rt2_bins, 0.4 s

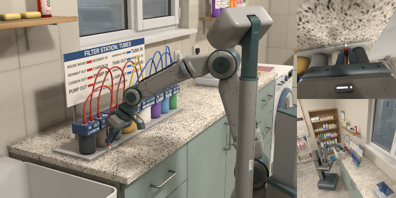R 464 366 957, 38 34 -86, -53 84 9, 13. Base. Camera -928 884 1523, 86 -43 -26, -45 -89 -2

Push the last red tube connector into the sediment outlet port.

0 122 98 193 135 99 125 255 128 128 128
